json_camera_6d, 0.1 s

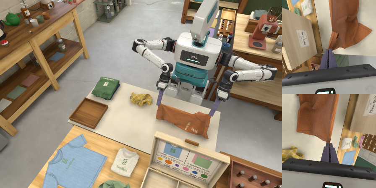R 123 67 1245, -19 91 37, -32 30 -90, 3. L 441 123 1110, -27 88 39, 33 -30 90, 3. Base. Camera 2018, 0 -64 -76
{"right": {"position": [0.123, 0.067, 1.245], "rotation": [0.928, 0.288, -0.239, -0.323, 0.297, -0.899], "gripper": 0.003}, "left": {"position": [0.441, 0.123, 1.110], "rotation": [-0.905, -0.370, 0.208, 0.327, -0.296, 0.898], "gripper": 0.003}, "base": [0.000, 0.000, 0.000]}

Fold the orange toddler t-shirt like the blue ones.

{"right": {"position": [0.115, 0.099, 1.252], "rotation": [0.928, 0.286, -0.239, -0.323, 0.294, -0.900], "gripper": 0.004}, "left": {"position": [0.432, 0.155, 1.116], "rotation": [-0.905, -0.371, 0.207, 0.325, -0.292, 0.899], "gripper": 0.004}, "base": [0.000, 0.000, 0.000]}
